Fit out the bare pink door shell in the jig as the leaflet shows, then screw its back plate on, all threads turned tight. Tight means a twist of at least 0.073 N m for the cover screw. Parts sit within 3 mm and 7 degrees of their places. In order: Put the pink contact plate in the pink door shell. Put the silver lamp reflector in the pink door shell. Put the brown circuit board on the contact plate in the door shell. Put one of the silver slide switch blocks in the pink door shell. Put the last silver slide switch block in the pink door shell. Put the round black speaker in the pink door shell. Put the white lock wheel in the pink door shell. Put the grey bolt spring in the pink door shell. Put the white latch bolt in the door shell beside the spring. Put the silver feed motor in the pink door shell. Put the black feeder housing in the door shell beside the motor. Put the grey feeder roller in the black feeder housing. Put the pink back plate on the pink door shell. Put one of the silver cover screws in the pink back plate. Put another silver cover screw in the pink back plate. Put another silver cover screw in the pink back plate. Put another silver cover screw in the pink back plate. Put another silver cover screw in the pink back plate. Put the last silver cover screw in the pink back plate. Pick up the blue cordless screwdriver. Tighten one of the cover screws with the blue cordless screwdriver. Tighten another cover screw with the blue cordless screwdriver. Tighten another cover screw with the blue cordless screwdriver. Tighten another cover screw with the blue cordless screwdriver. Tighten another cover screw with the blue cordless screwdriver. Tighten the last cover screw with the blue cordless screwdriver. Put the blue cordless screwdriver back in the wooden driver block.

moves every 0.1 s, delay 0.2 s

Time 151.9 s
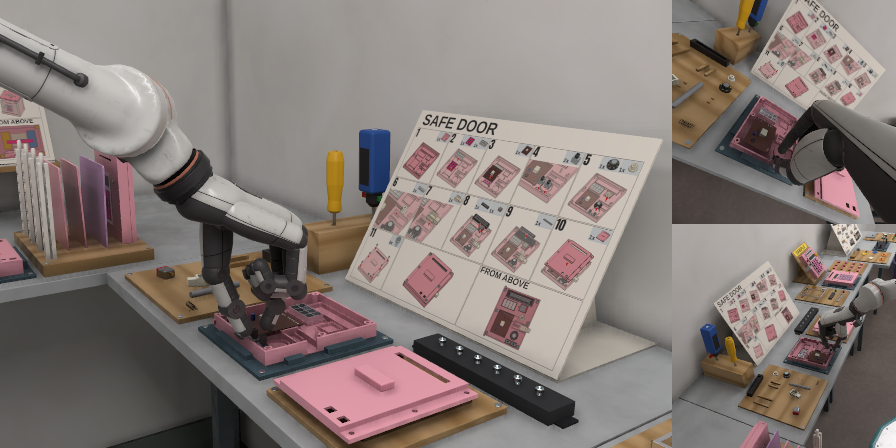C514 R475579449503600502587496549000t521551677i522583678m509562605r486557594l470555584e360475387

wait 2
Rt500498500i499503501
Rt500484503i498519504
Rt500462504i498541503
Rt500448500i498545500
Rt501457497i500543495
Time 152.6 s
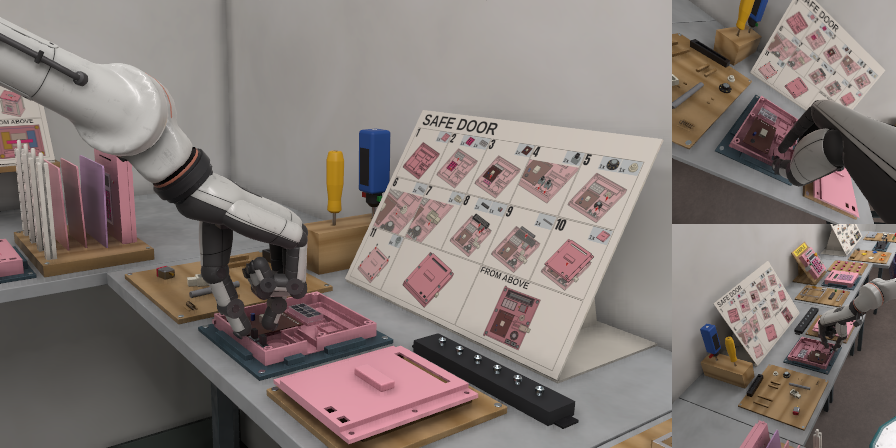C514 R475579449503600502587496549018t521540679i521596681m509562606r486557594l470555584e360475387

Rt501471495i502525495
hold
Ri501503499
hold
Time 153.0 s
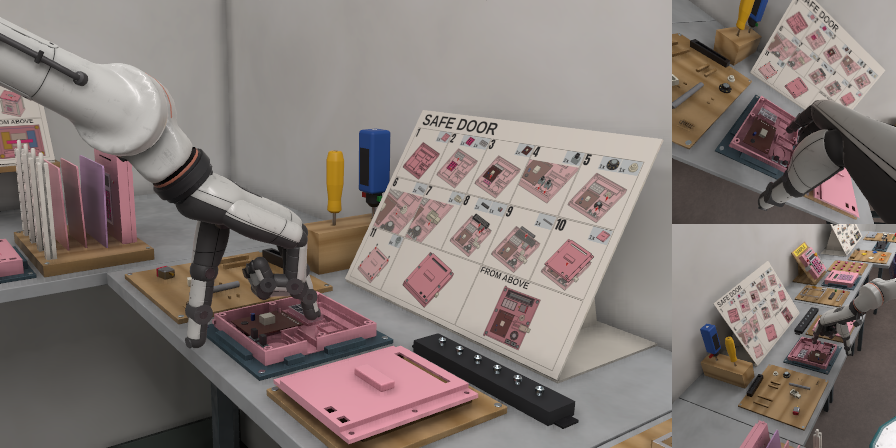C514 R475579449503600502587496549096t522487676i521647677m509562606r486557594l470555584e360475387

R500498500t500506501i500496501
R500496500t500512502i500493501
R500492503500500501500t499515501i499491500
R500489508500498501500t499512500i499494499
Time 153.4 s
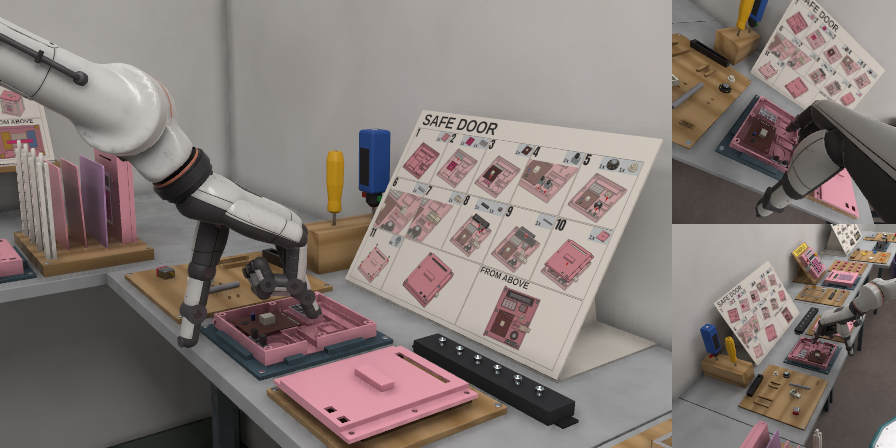C514 R475578449503600502587496549091t522489676i522640679m509562606r486557594l470555584e360475387

R500490518500495500500t500510500i500496498
R500492531500493500500t500511500i500494499
R500495542499490501500t500511500i500490500
R501498551499487501500t500510500i500489500
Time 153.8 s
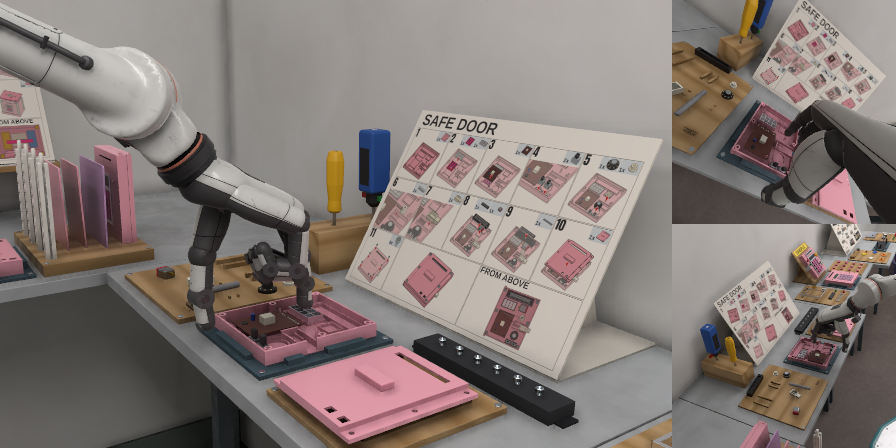C514 R475574454503600502585497553070t521505677i521630678m509562606r486557594l470555584e363475388

R501501556500486501500t500509500i500489500
R500502556501486501500t500509495i500489495
R500503553501487501500t500509489i500489487
R500504549501488501500t501509483i502488479
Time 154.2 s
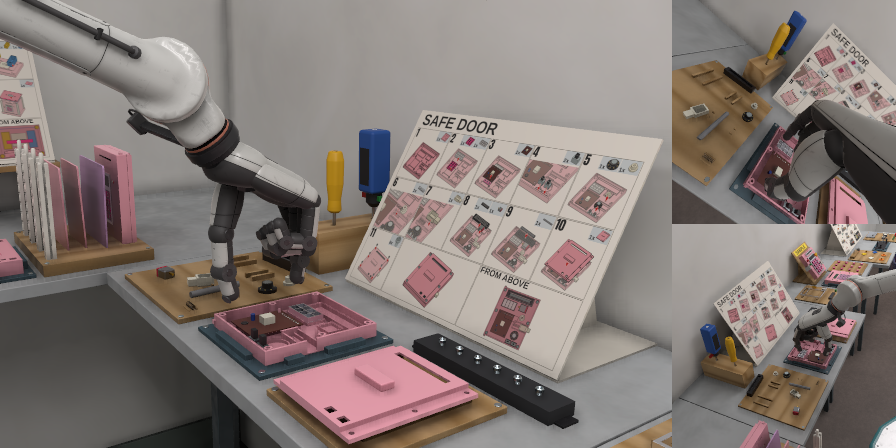C514 R476574480501600499571500570046t521521676i521613677m509562606r486557594l470555584e376476397

R500507539502490500500t500503491i502490485
R499509526502494500500t501504490i502490493
R499509514502497500500t502508493i501490499
R500507505t502512495i501488500
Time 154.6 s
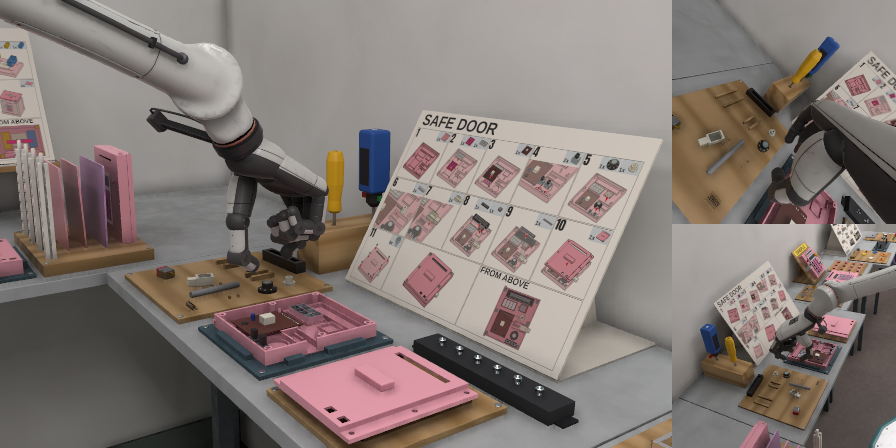C514 R476577496500600499561501579031t522529661i523599657m509562606r486557594l470555584e386479406

R500505501t501510498i500495500
Ri501496500
R499500499t500505500
Rt500497500i500497499
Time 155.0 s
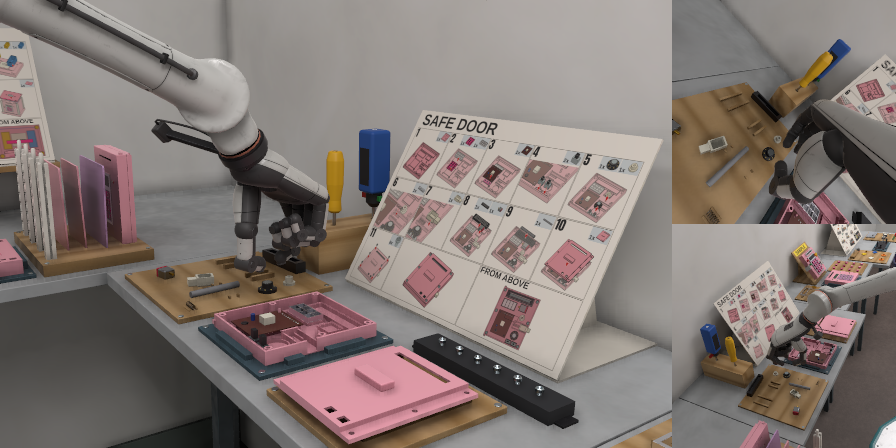C514 R476580499500600500560500580013t524541655i525589657m509561605r486557594l470555584e387479407

Rt501504497i501491496m500500497r499500497l501500498
Rt501503500i500499500m500501500r499500500l501500500
Rt500502500i500499500m500500501r500500501
Rt501507498i501496498m500500499r500501499l500500499
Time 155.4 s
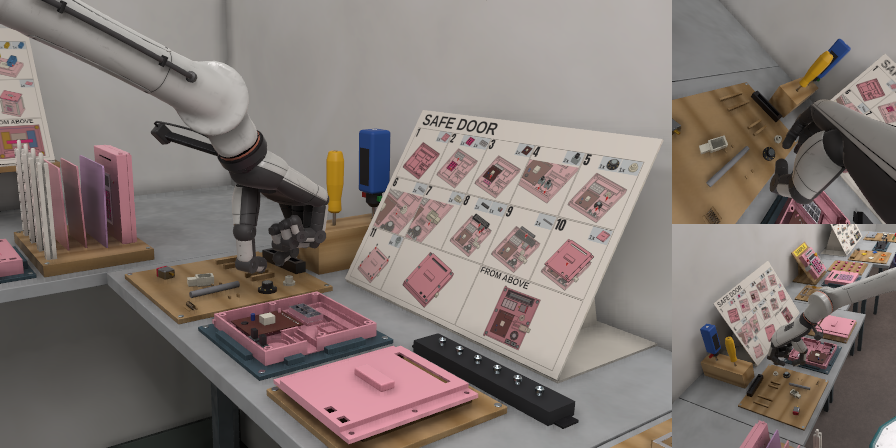C514 R476580499500600500560500580006t525545653i526583655m509562603r486557592l470555583e387479407

Rt500502501i500502501m500500501r500500501l500500501
Ri499503501r500500501
hold
hold
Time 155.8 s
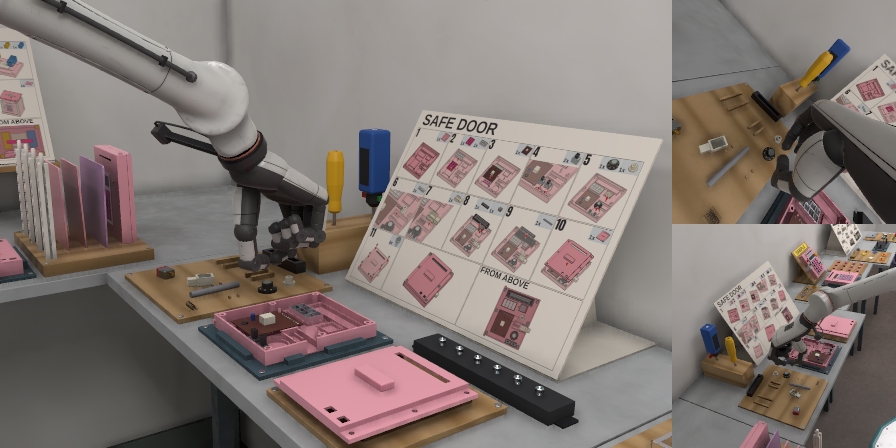C514 R476580499500600500560500580004t525548654i526585656m509562605r486557594l470555584e387479407

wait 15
R499501501
R498504503
R497509504500499500500
R497512505
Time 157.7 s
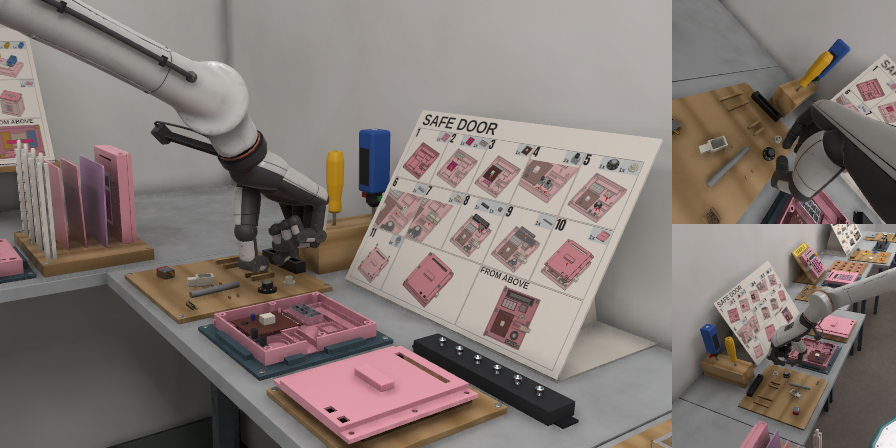C514 R476581499500600500560500580005t525548655i525586656m509562605r486557594l470555585e387479407

R497513505
R498510504
R499507502
R499504500
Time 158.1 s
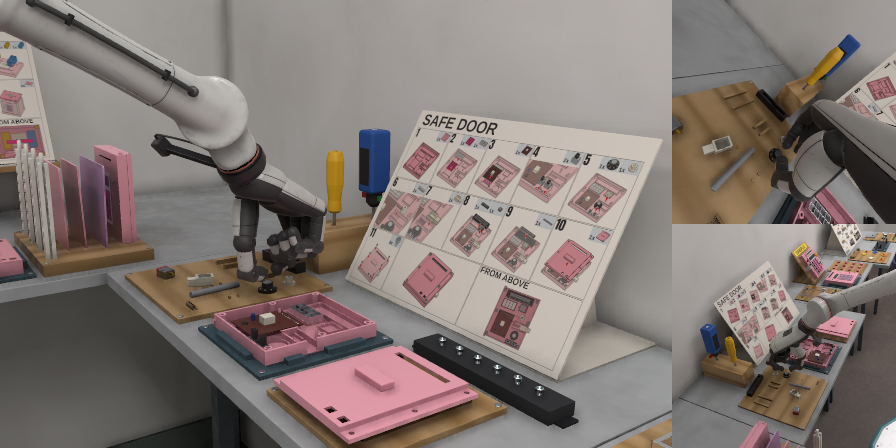C514 R475586502500600500559500581005t525548655i525586656m509562605r486557594l470555585e389480410

hold
R499500499
hold
hold
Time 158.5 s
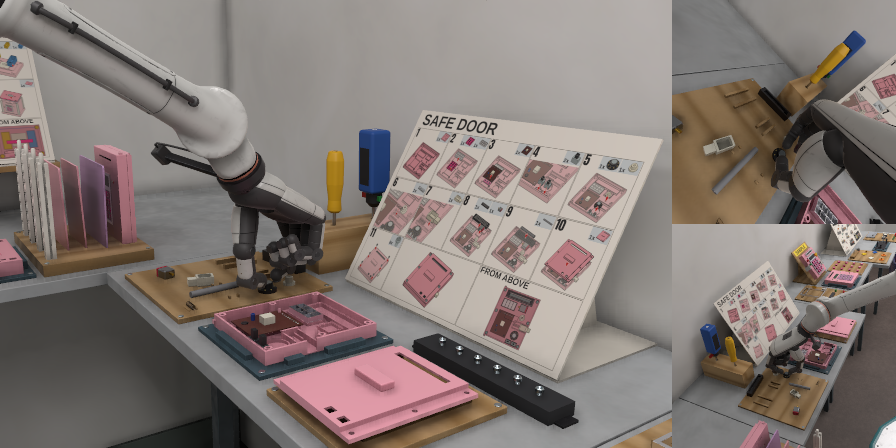C514 R475587502500600500559500581005t525548655i525586656m509562605r486557594l470555585e389481410

hold
Rt500506500i501496501
hold
Ri501495500
Rt500499499i500498499
Rt500501498i500497498m500500498r500500498l500500498
